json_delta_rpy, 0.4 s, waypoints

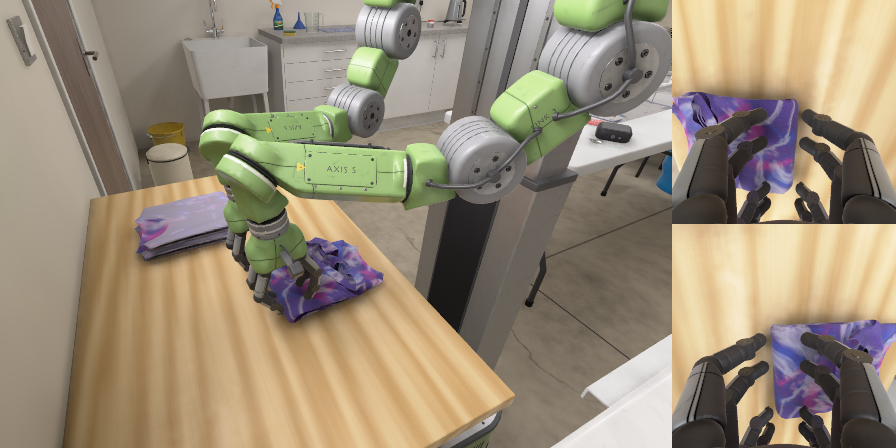R 403 -64 50, -14 -1 -99, -99 -6 14, 38, tips 18 -27 147, 18 27 147, -18 27 147, -18 -27 146. L 394 57 51, -14 0 -99, 99 6 -14, 37, tips 18 27 147, 18 -27 147, -18 -27 147, -18 27 147. Base. Camera 525 508 518, -36 -74 -57, -90 43 1

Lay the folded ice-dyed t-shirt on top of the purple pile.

{"right": {"position": {"x": 3.9, "y": 0.5, "z": -25.8}, "thumb": {"thumb_x": 0.0, "thumb_y": -0.1, "thumb_z": 0.0}, "index": {"index_x": 0.0, "index_y": -0.1, "index_z": -0.1}, "middle": {"middle_x": 0.0, "middle_y": -0.5, "middle_z": 0.0}, "ring": {"ring_x": 0.0, "ring_y": 0.2, "ring_z": 0.0}}, "left": {"position": {"x": 5.7, "y": -0.7, "z": -24.7}, "thumb": {"thumb_x": 0.0, "thumb_y": -0.4, "thumb_z": 0.0}, "index": {"index_x": 0.0, "index_y": 0.2, "index_z": -0.1}, "middle": {"middle_x": 0.0, "middle_y": -0.1, "middle_z": -0.1}, "ring": {"ring_x": 0.0, "ring_y": 0.1, "ring_z": -0.1}}}
